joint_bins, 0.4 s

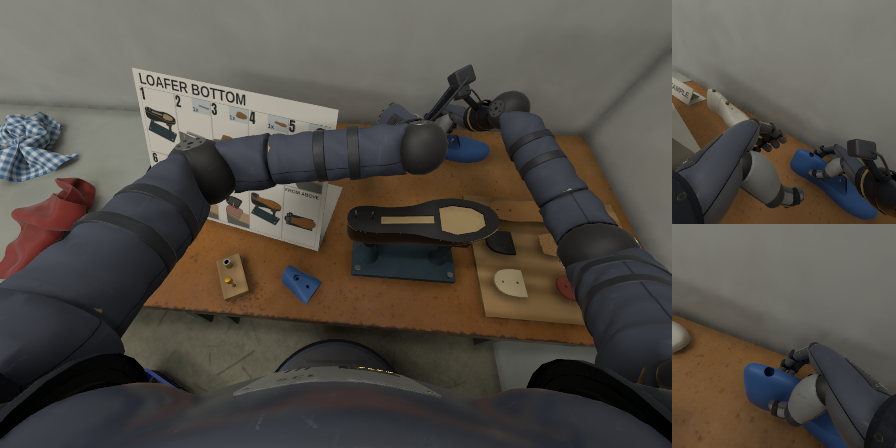R joints 47 32 -35 64 64 -53 18, 704 -233 48, 1 49 -87, 100 -1 0, 37, tips 15 20 124, 24 71 125, 6 72 125, -10 43 56, -22 42 51. L joints 71 -2 -84 90 13 -91 145, 586 -158 175, 50 -55 -66, -74 -67 0, 70, tips 15 -4 124, 21 -89 125, 4 -89 125, -12 -90 122, -27 -92 108. Torso joints 632. Base. Camera 118 0 567, 51 1 -86, 1 -100 0

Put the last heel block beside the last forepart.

128 128 128 127 128 128 127 101 125 99 138 129 144 132 128 143 133 128 128 128 128 128 128 128 128 128 128 128 128 128 188 128 128 128 128 128 128 128 128 128 128 128 128 128 128 128 128 128 128 128
